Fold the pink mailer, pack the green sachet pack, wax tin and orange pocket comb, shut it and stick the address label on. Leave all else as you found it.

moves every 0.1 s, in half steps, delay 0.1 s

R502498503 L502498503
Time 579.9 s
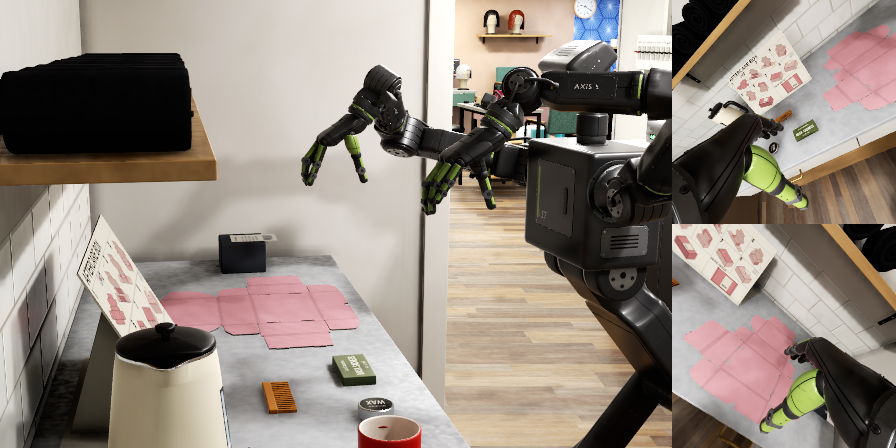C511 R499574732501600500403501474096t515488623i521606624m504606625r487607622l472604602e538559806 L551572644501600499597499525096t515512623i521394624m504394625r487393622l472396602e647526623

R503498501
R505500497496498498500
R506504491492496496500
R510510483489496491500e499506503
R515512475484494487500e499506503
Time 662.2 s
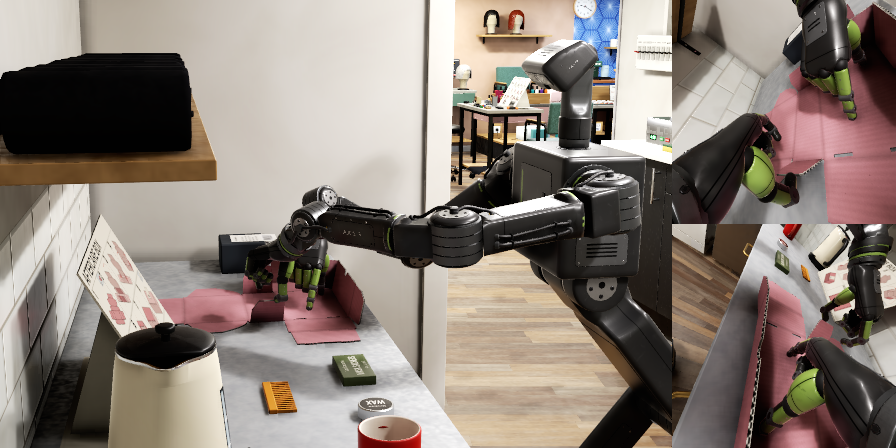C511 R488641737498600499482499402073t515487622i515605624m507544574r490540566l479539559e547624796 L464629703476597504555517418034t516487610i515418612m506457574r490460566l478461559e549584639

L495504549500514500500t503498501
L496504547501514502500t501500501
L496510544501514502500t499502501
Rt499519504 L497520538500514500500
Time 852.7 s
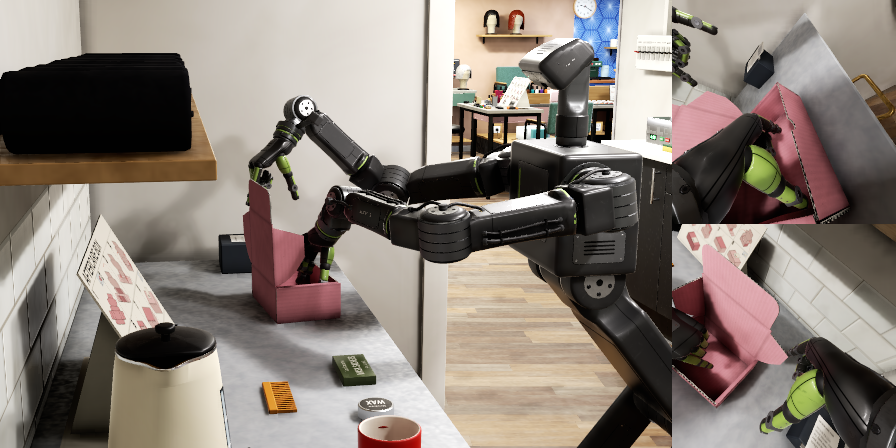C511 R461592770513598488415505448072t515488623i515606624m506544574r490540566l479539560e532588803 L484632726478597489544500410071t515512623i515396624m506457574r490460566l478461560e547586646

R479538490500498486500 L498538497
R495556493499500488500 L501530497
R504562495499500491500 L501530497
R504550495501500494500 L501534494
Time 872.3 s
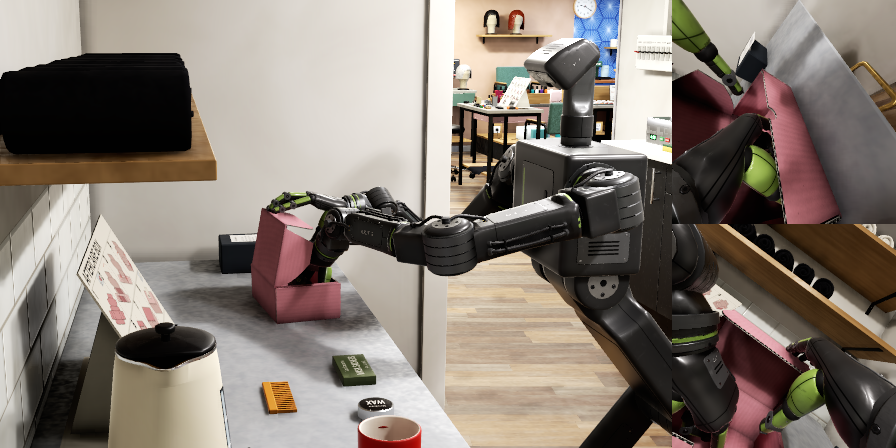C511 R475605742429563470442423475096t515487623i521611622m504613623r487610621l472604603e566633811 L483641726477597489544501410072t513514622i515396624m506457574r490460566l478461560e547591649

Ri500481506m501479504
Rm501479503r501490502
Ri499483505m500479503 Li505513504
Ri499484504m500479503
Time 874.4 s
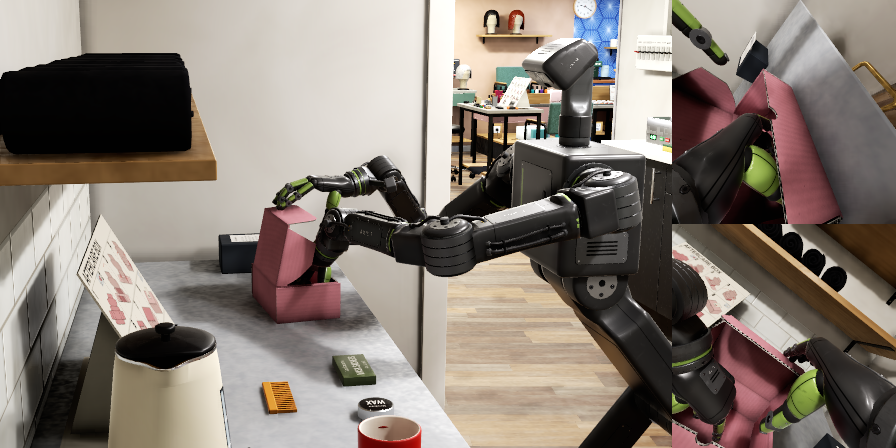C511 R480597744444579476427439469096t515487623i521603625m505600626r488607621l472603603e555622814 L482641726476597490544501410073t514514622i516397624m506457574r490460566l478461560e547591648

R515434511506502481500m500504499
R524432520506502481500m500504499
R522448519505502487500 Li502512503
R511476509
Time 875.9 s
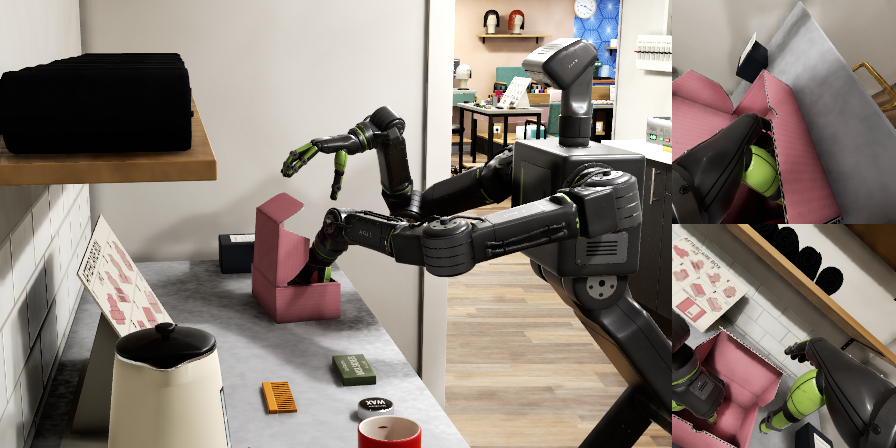C511 R485580748457588482418453467096t515488623i521606624m504606625r488607621l472603603e543606812 L482641726477597490544501410073t514515622i515397625m506457574r490460566l478461560e547591648

R490480500507496486500
R484460501511494470500
R479456497514492467500
R475470495513492469500
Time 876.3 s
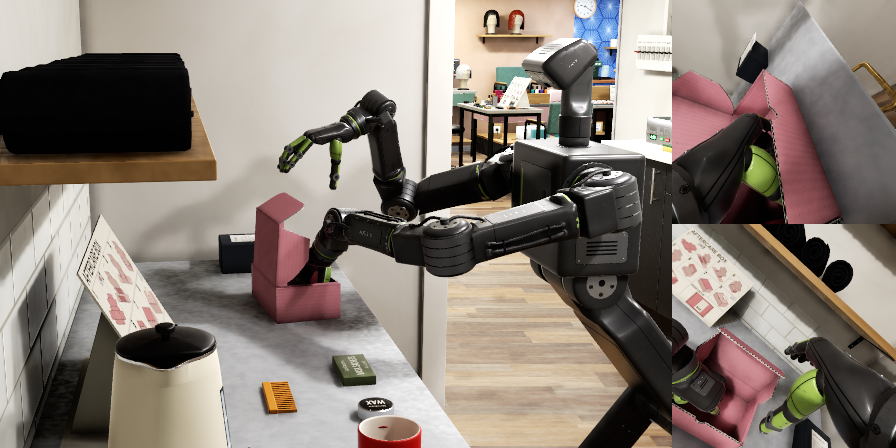C511 R484575749470594486414467462096t515488623i521606624m504606625r488607621l472603603e538599809 L482641726477597490544502410073t514515622i515397625m506457574r490460566l478461560e547591648

R472504490509494482500
R468536485504498492500
R466552482
R466552482 Lt505489503
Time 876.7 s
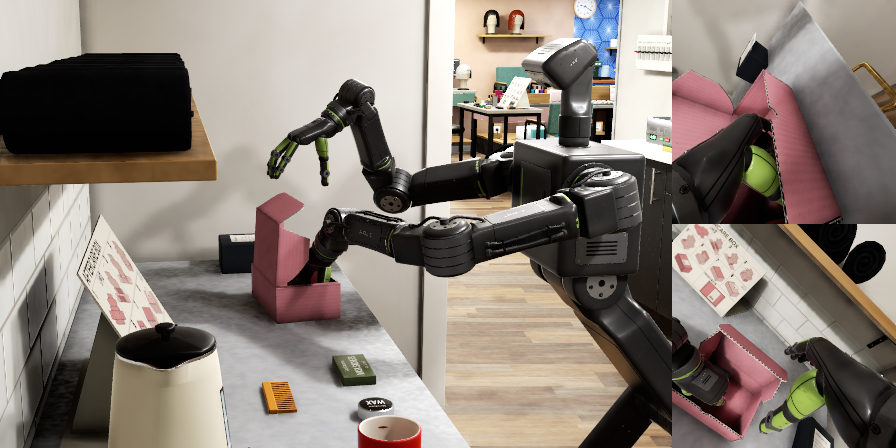C511 R478577747482598491412480457096t515488623i521606624m504606625r488607621l472603603e533592803 L482641726477597490544501410073t514515622i515397625m506457574r490460566l478461560e547591648

R467554484
R469554483
R469552483
R469552483
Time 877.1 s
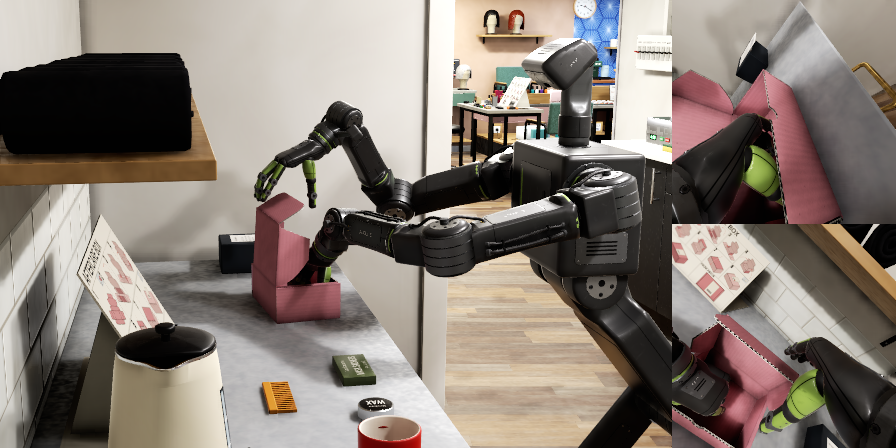C511 R472589743482598491412480457096t515488623i521606624m504606625r488607621l472603603e534598802 L482641726477597490544501410073t514515622i515397625m506457574r490460566l478461560e547591648

R470550484498500504500
R473546485495500511500
R478540489492500520500 Lt505490503
R482534491489500527500
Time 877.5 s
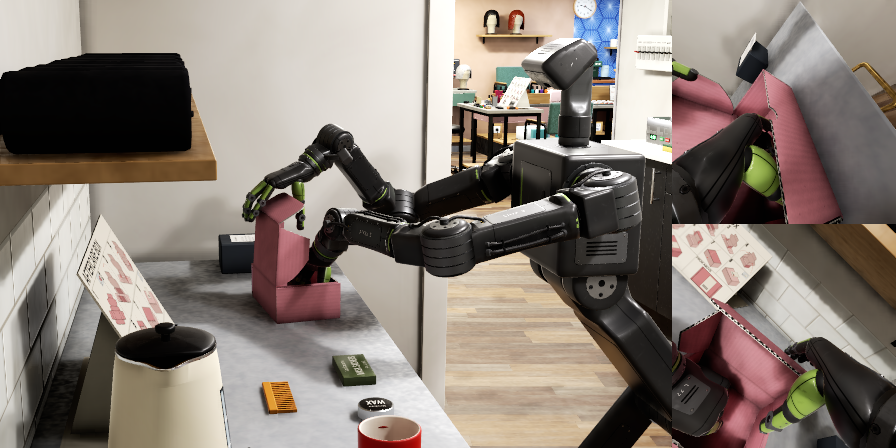C511 R466600739477597489413475458096t515488623i521606624m504606625r488607621l472603603e536604800 L482641726477597490544501410073t514515622i515397625m506457574r490460566l478461560e547591648

R483532492486500529500
R488530493484500530500
R506518501490500524500
R523506506493500514500 Lt505490503
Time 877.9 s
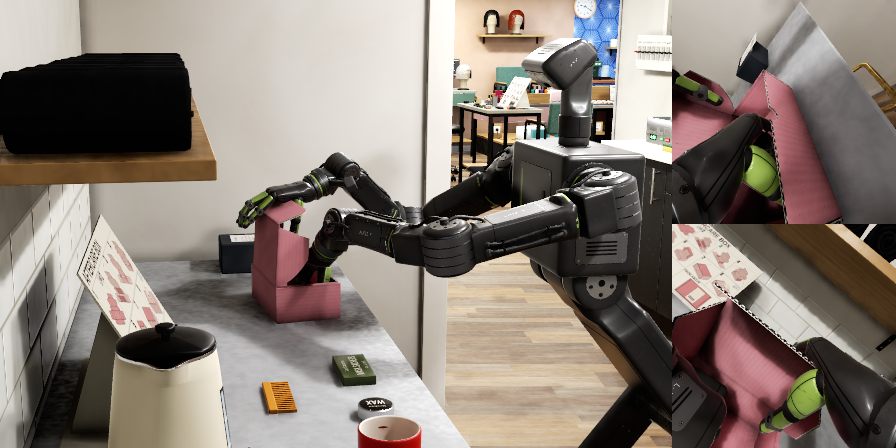C511 R463606738455587478422450462096t515488623i521607624m504606625r488607621l472603603e546617805 L482641726476597491543502410073t514516622i515398625m506457574r490460566l478461560e547591648

R529492507496502508500
R530480509498504504500i500499500
R531472510500504500500 Lt505490502
R531472510500504500500
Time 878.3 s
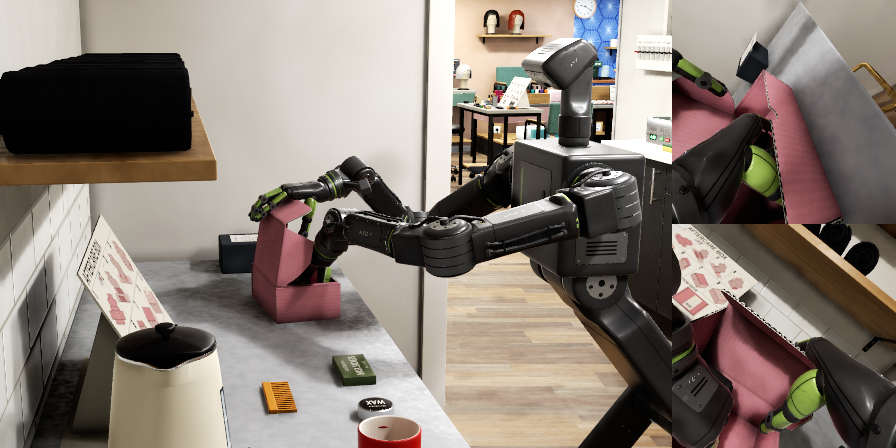C511 R470602740452585478423447465096t515487623i521606624m504606625r488607621l472603603e549619808 L482641726477597490543502410073t514515622i515398625m506457574r490460566l478461560e547591648

R531470510498504501500 Lt505491502
R531474510500504500500i500499501 Li503512503
R534482511499502503500 Lt505493502
R537490511499500506500 Lt505493501
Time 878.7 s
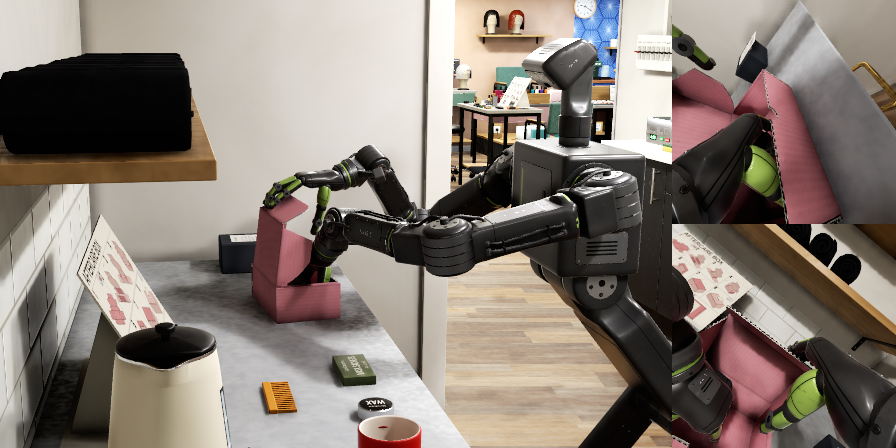C511 R476596743450584478423445467096t515487623i521606624m504607625r488607621l472603603e550618810 L482641726477597490544501410073t514514622i515397624m506457574r490460566l478461560e547591648

R530508509497500507500i500499500 Lt505493501
R518524505497500509500 Lt505493501
R504536502495500511500
R493544497495500513500 Lt505492502
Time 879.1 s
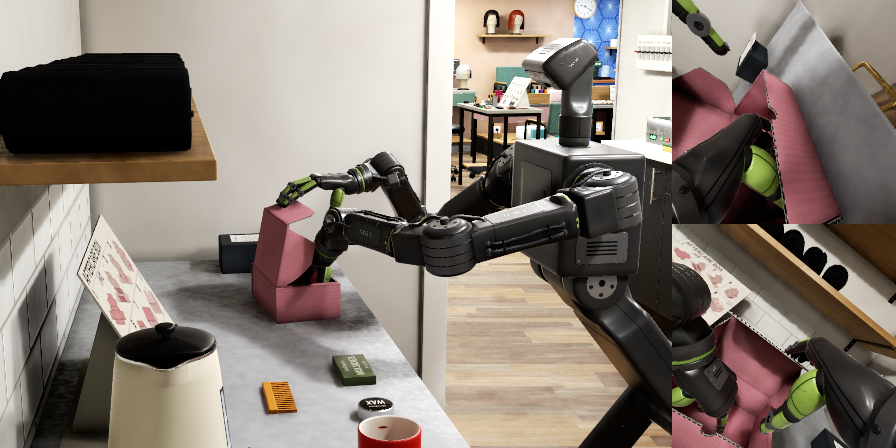C511 R482599745444579476427439469096t515487623i521607624m504607625r488607621l472603603e556622815 L482641726477597490544501410073t514515621i515397624m506457574r490460566l478461560e547591648

R481546494495500513500
R472546490495500511500m500497501
R468546488495500511500i500497501
R468544488497500509500m500493502
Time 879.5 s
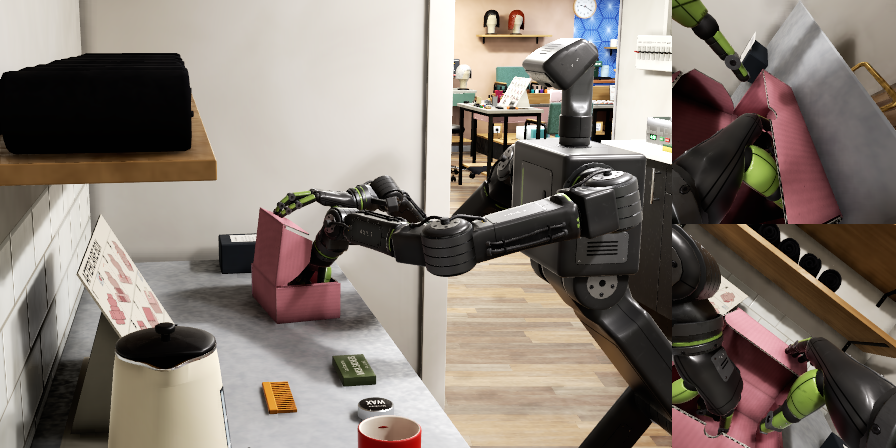C511 R479606744435571472435429473096t515487623i521608623m504613624r488607621l472603603e564629814 L482641726477597490544501410073t513515621i515397624m506457574r490460566l478461560e547591648

R476534492i500496501m501489502
R487520495501500497500i500496501m501488502
Rm500490502
Ri500501500m500491502
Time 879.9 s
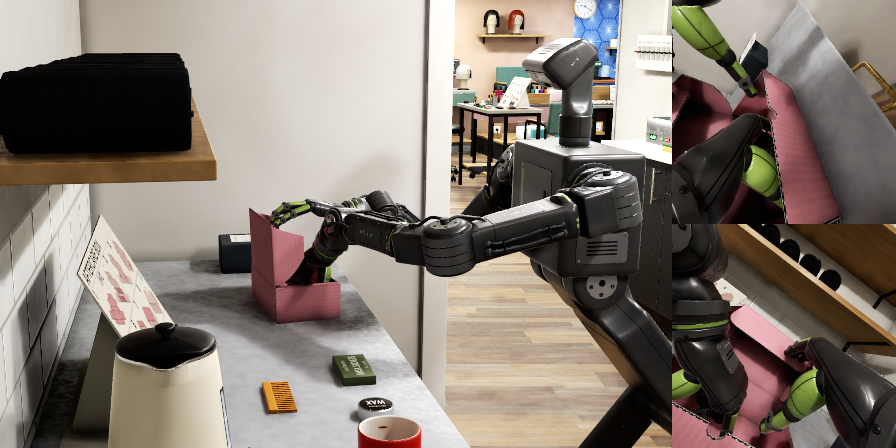C511 R476610742432567471438426474096t515487623i521603624m504608624r488607621l472603603e568633812 L482641726477597490544501410073t513515621i515397624m506457574r490460566l478461560e547591648

Ri500503500m500492502
hold
hold
Rm500496501
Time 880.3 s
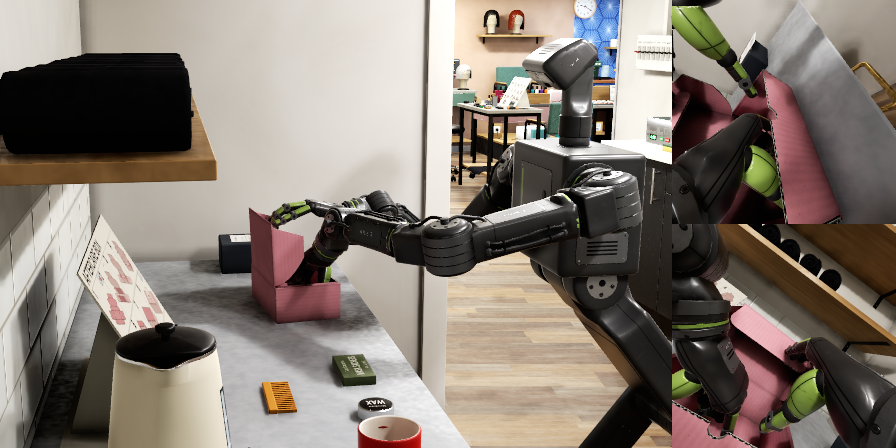C511 R476610742432568471438426474096t515488623i521606624m504604626r488607621l472603603e568633812 L482641726477597490544501410073t513515621i515397624m506457574r490460566l478461560e547591648

hold
Rm500497501
Rm500498500 Li504512503
hold
Rm500498500
R496500498m500499501
R509482503503500491500
R523460509506500481500
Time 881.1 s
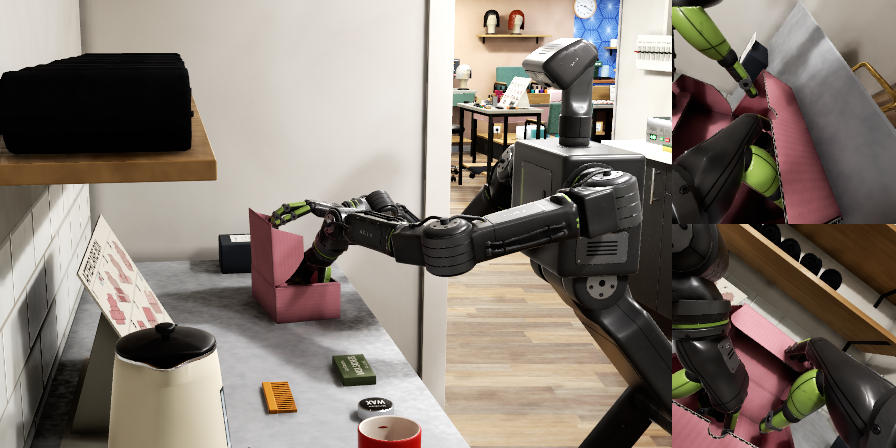C511 R476610742432568472437427474096t516488623i521606624m504605626r488607621l472603603e567633812 L482641726477597490544501410073t514515621i515397624m506457574r490460566l478461560e547591648

R527448508507500478500e456448525
R524442508508500480500m499499500
R520434508510500479500m499500499
R516426509509500477500m500501499
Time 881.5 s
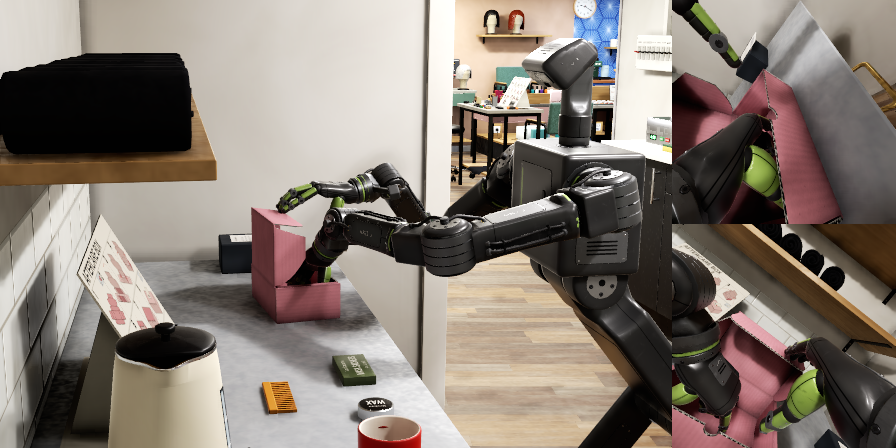C511 R483598745444579476427439469096t516488623i521606624m504604626r488607621l472603603e556620816 L482641726477597490544501410073t514515621i516397624m506457574r490460566l478461560e547591648

R508414512507502478500m500502499 Li503512503
R502412513508504480500
R500444507505502487500m500501500
R498480501
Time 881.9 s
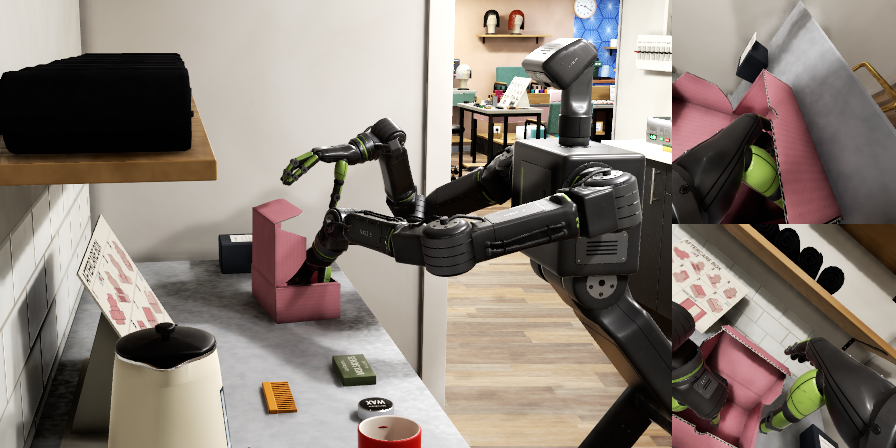C511 R485580748456588482418452467096t516488623i521606624m504606625r488607621l472603603e543605813 L482641726477597490544501410073t514515621i516397624m506457574r490460566l478461560e547591648

hold
hold
hold
hold
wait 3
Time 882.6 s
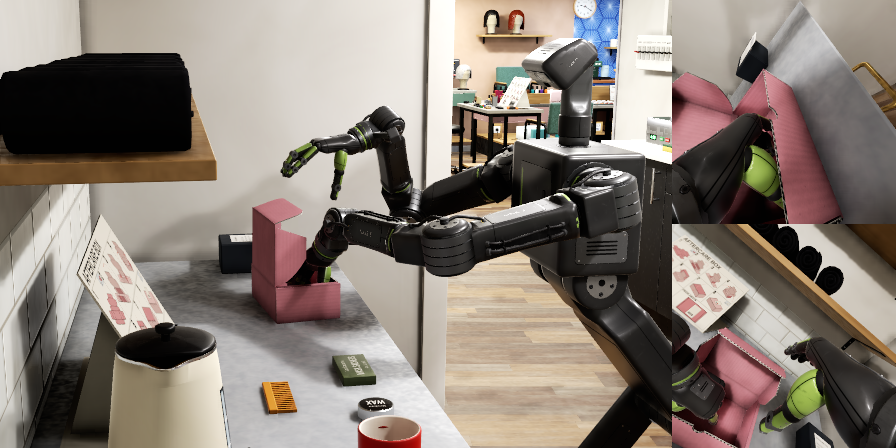C511 R485580748457588482418453467096t516488623i521606624m504606625r488607621l472603603e543605813 L482641726477597490544501410073t514515621i515397624m506457574r490460566l478461560e547591648

hold
hold
hold
hold
hold
hold
hold
hold
Li502512503
hold
hold
hold
hold
hold
Li503512503
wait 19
R485506520497500492500t499513501i500490501m500493500r500492500l500494503 L507496495
R474510540495500486500t499518501i500485501m500488500r500487500l500490505 L512454499e496468491
R471510549493500483500t500516501i500486500m500488500r500487500l500489505 L514416507t502497502i503509502
R477504547493498483500t500514500i500488500m500488500r500487500l500489503 L524398508500498500500t498502501i499492498
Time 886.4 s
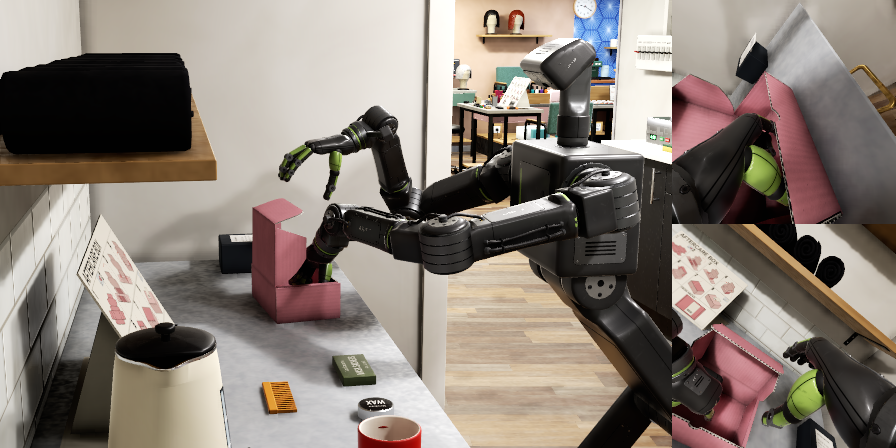C511 R482582752462590481415458468083t515499624i521595625m504599625r488599621l473596606e544605815 L483637726478597489544500410061t518508623i518407627m506457574r490460566l478461560e547588647

R480504545494498485500t500513500i500487500m500488500r500487500l500488501 L538408496502490499500t497504500i497487497
R477508545494500485500t500512500i500487500m500488500r500488500l500488500 L544428480504482495500i497488497
R473512542495500482500t500510500i500488500m500488500r500488500l500490500 L547452466504474492500
R472514541495500482500t500509500i500489500m500488500r500488500l500489500 L550474456506468491500
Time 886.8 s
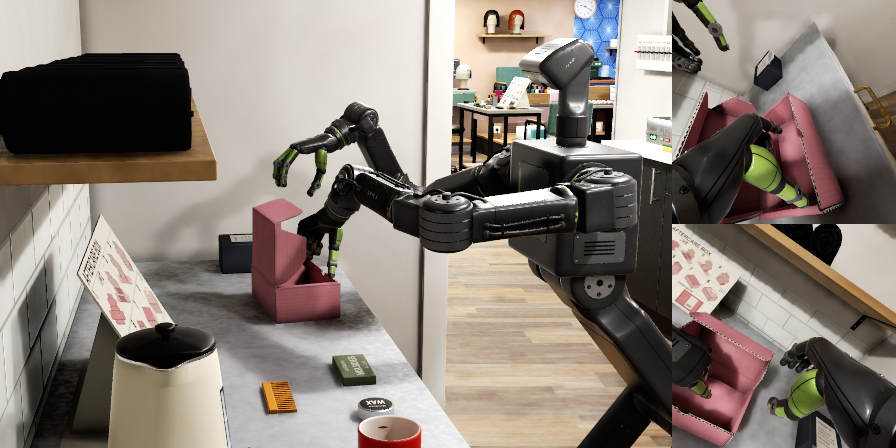C511 R476584764476594475410469469047t515517624i521577625m504582625r488581621l472579609e545603818 L491617724481598489552501415071t515511623i515395624m506457574r490460566l478461560e548578640

R474516540493502483500t500508500i500495500m500488500r500489500l500495500 L549484445508466490500t500501500e520490445
R477518537493502483500t500502500i500496500m500495500r500495500l500496500 L544488436508466490500e524488443
R478524532493502483500t500502500m500496500r500497500 L539492425509466492500
R480530524492504484500t501506498i500495499m500498499 L536498418509466492500
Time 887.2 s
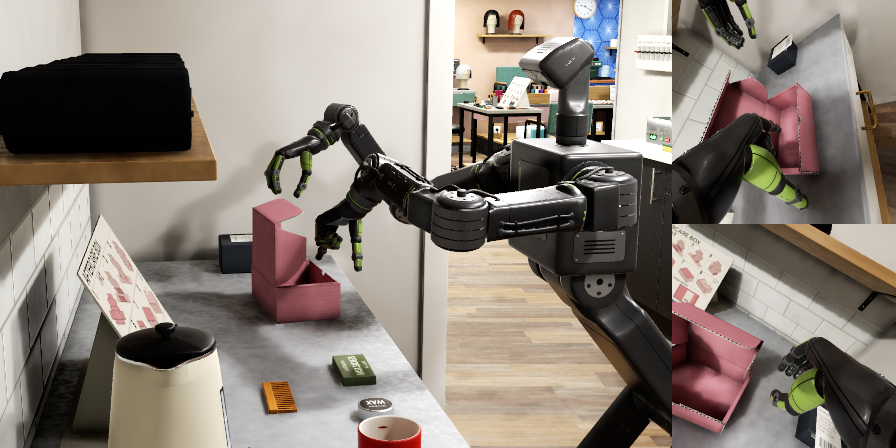C511 R470588772488595471407479471029t515525624i521569625m504570625r488569621l472571609e545601819 L500614714489599491570501429072t515512623i515395624m506457574r490460566l478461560e552576631

R480530516492506484500t500502500i500499500m500498500 L532496413509466492500
R481534515493506483500t501509498i500495499m500497499 L528500410509466492500
R483536514492506484500t500497501i500501500m500501500 L525504408507468493500
R482536512492506484500t500497501m500500501 L521508406507468495500
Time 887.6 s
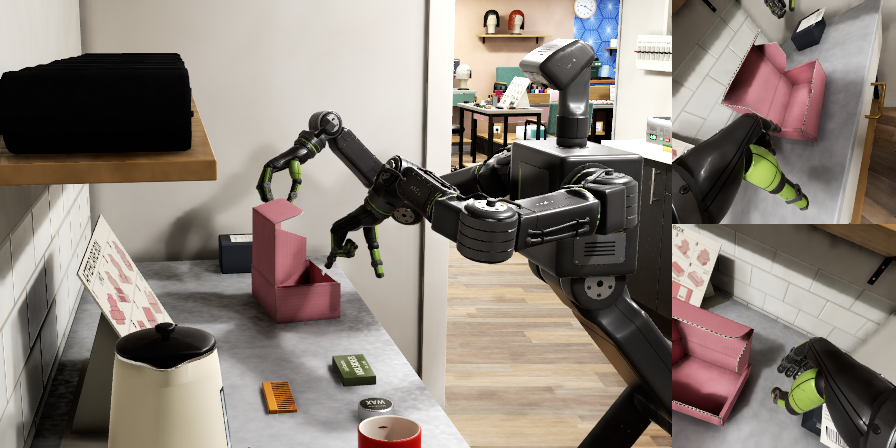C511 R466595776499594465404490475022t515529623i521565625m504567625r488568621l472570609e544601817 L507614695496600496587501450072t515512623i515395624m506457574r490460566l478461560e561577615

R483538511492506484500i500503501m500501501 L511512403505468497500e558502443
R483538511492506484500 L501518402502468496500
R483540511492506484500 L494520402501468497500
R484536508493506486500 L492524406500472500500
